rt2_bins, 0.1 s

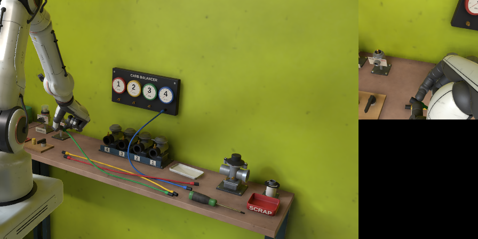R 629 159 117, 6 42 -90, 92 -38 -11, 0, tips 25 53 154, 26 78 157, 9 64 89, -14 61 80, -31 59 73. Base. Camera -766 -673 724, 92 23 -32, 27 -96 7

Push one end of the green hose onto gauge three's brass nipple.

0 128 120 137 131 130 121 255 128 128 128 128 128 128 128 128 128 128 128 128 128 128 128 128 128 128
